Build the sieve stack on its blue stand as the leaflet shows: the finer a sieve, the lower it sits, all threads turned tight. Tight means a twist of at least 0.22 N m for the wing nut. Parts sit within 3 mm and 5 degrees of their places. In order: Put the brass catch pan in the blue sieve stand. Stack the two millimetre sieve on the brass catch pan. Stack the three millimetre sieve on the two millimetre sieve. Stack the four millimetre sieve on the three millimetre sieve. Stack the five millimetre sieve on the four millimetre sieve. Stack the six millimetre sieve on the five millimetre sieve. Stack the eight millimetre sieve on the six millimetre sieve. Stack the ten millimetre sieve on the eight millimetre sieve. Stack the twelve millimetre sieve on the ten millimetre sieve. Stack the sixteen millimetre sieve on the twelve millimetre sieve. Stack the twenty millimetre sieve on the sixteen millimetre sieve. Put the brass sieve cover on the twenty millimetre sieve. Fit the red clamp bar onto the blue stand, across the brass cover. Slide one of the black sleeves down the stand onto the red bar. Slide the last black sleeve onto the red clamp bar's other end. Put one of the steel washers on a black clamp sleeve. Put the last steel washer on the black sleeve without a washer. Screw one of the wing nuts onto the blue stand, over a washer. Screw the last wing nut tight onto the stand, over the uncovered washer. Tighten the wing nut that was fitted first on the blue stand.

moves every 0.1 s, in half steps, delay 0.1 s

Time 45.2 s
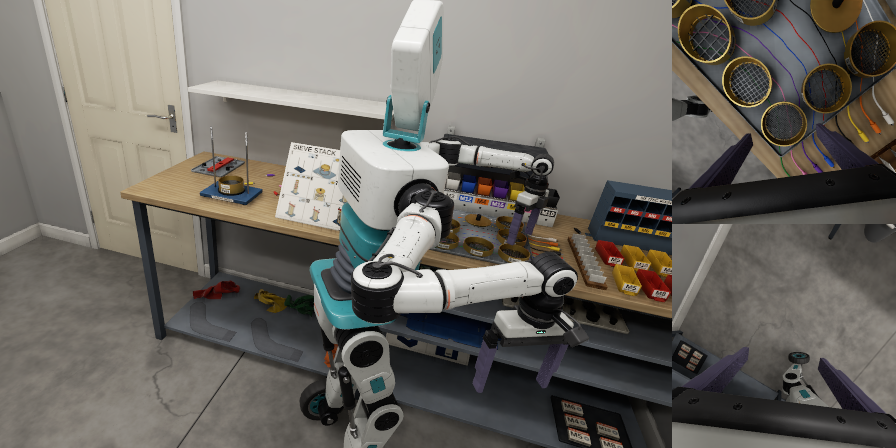C527 R601660397500600500401500485128e527602390 L672665565500600500575500566116e603602595

R500500500 L500514500
L499530503
L497542503
L499546503
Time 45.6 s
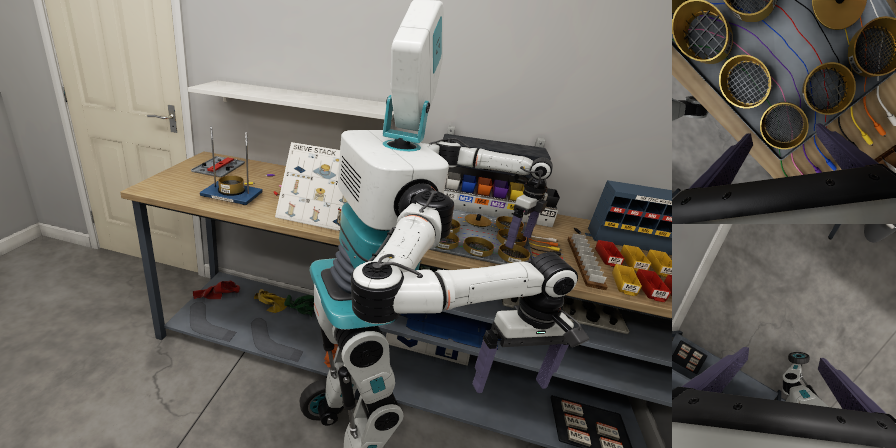C527 R601660397500600500401500485128e527602390 L671669565500600500575500566116e603603595

L499546503
L501542502
L500536500
L500530500
